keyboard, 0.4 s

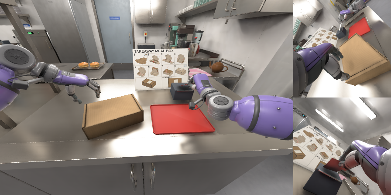R 237 238 484, -1 53 85, -1 -85 53, 0, tips 15 41 124, 22 50 125, 4 54 125, -12 48 121. L -261 249 361, 7 98 18, -88 14 -45, 60, tips 15 -9 124, 21 -85 125, 4 -84 125, -13 -85 121. Base. Head -14 34. Camera 1273, 0 56 83, 100 0 0

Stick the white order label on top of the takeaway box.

R> a42 r40 s18 k1 q2 middle 0 -1 0 ring 0 -1 -1
